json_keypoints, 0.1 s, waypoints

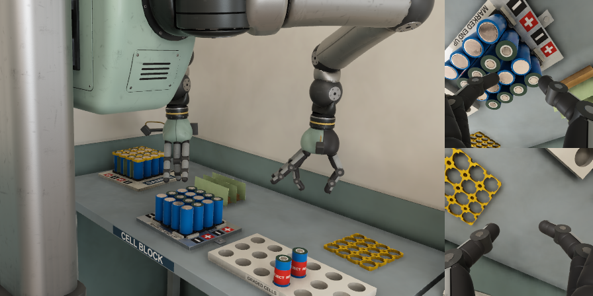R 540 -173 151, -1 0 -100, -56 83 1, 47, tips 0 -33 145, 23 101 131, 0 32 147, -23 100 132. L 390 154 136, 2 -8 -100, 75 66 -4, 46, tips 0 33 145, 23 -100 132, 0 -31 146, -23 -101 131. Base. Camera -435 -713 511, 73 64 -25, 67 -74 5
{"right": {"points": [541.5, -174.0, 270.9, 559.0, -201.1, 150.6, 521.9, -145.8, 151.1], "thumb": [0.0, -32.7, 145.2], "index": [23.0, 101.1, 130.6], "middle": [0.0, 31.6, 146.5], "ring": [-23.0, 99.6, 131.8]}, "left": {"points": [387.4, 163.2, 255.9, 414.7, 175.4, 135.0, 365.1, 131.8, 137.5], "thumb": [0.0, 32.7, 144.7], "index": [23.0, -99.6, 131.9], "middle": [0.0, -31.1, 146.3], "ring": [-23.0, -100.9, 130.8]}, "base": [0.0, 0.0, 0.000]}

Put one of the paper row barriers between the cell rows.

{"right": {"points": [539.1, -174.1, 272.3, 556.9, -201.2, 152.1, 519.8, -145.9, 152.5], "thumb": [0.0, -33.1, 145.2], "index": [23.0, 102.9, 128.8], "middle": [0.0, 31.7, 146.5], "ring": [-23.0, 103.2, 128.4]}, "left": {"points": [395.0, 167.2, 255.4, 423.2, 179.1, 134.7, 373.2, 135.1, 137.1], "thumb": [0.0, 33.7, 144.6], "index": [23.0, -102.9, 128.7], "middle": [0.0, -31.0, 146.3], "ring": [-23.0, -103.1, 129.4]}}
